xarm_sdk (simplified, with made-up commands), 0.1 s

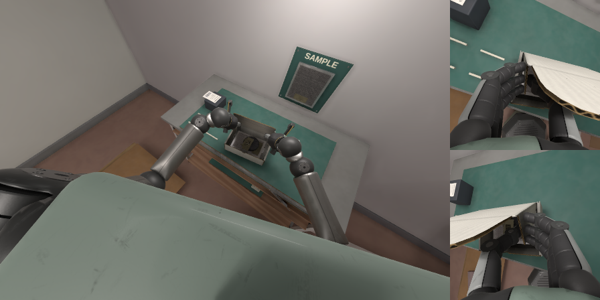R 595 -90 201, 65 14 -75, -13 -95 -29, 0, tips 0 -10 145, 23 5 145, 0 6 145, -23 6 145. L 636 123 202, 60 -11 -80, -5 -99 9, 0, tips 0 9 144, 23 -6 146, 0 -6 145, -23 -5 145. Base. Head 16 60. Camera 120 18 826, 48 14 -86, 28 -96 0
right.set_servo_cartesian([595.3, -89.9, 201.1, -159.1, -36.8, -20.4])
right.set_gripper_position(0)
right.move_thumb(0.0, -9.8, 144.5)
right.move_index(23.0, 5.4, 145.0)
right.move_middle(0.0, 5.7, 145.3)
right.move_ring(-23.0, 5.7, 144.9)
left.set_servo_cartesian([635.6, 123.3, 202.2, 173.3, -36.8, 1.0])
left.set_gripper_position(0)
left.move_thumb(0.0, 9.1, 144.1)
left.move_index(23.0, -6.4, 145.8)
left.move_middle(0.0, -6.0, 145.4)
left.move_ring(-23.0, -5.3, 145.4)
base.move(0.0, 0.0, 0.0)
head.move(16.1, 59.6)

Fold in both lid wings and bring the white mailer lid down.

right.set_servo_cartesian([575.5, -81.6, 184.7, -157.3, -39.5, -22.0])
right.move_thumb(0.0, 14.3, 130.4)
right.move_index(23.0, -8.1, 138.6)
right.move_middle(0.0, -5.0, 140.6)
right.move_ring(-23.0, -0.9, 143.1)
left.set_servo_cartesian([616.5, 122.4, 188.7, 171.8, -40.1, 2.4])
left.move_thumb(0.0, -14.3, 130.2)
left.move_index(23.0, 9.3, 138.2)
left.move_middle(0.0, 4.7, 140.5)
left.move_ring(-23.0, 2.2, 142.1)
base.move(-0.1, 0.0, 0.0)
